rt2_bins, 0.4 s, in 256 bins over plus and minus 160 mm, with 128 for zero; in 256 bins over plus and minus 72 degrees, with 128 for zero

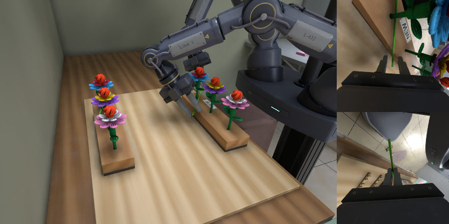R 317 -220 60, -9 62 -78, -70 51 49, 5. L 469 -22 60, -51 34 -79, -60 51 61, 30. Base. Camera 780 517 432, -32 -79 -53, -93 36 2

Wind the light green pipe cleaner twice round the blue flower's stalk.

0 128 128 128 128 128 128 254 128 128 128 128 128 128 255 128 128 128
